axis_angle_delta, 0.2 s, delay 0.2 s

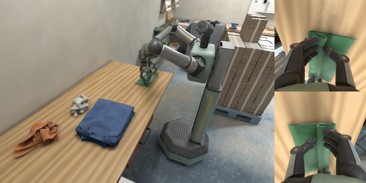R 470 -38 909, -19 -1 -98, -98 -2 19, 16, tips 0 -18 145, 23 16 147, 0 16 146, -23 16 147. L 472 166 909, -19 0 -98, 98 1 -19, 12, tips 0 16 145, 23 -14 146, 0 -14 147, -23 -14 146. Base. Camera 72 1392 1635, 31 -77 -55, -92 -39 3

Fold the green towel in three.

right position: -0.3 -0.1 0.3; rotation: -0.27 -0.96 0.09 0.6; gripper: 2.5; thumb: 0.0 -0.5 0.0; index: 0.0 0.6 0.0; middle: 0.0 0.6 0.0; ring: 0.0 0.5 0.0
left position: -0.4 0.0 0.2; rotation: 0.02 -1.00 -0.01 0.9; gripper: 2.1; thumb: 0.0 0.6 0.0; index: 0.0 -0.6 0.0; middle: 0.0 -0.6 0.0; ring: 0.0 -0.6 0.0
base: 0.0 0.0 0.0
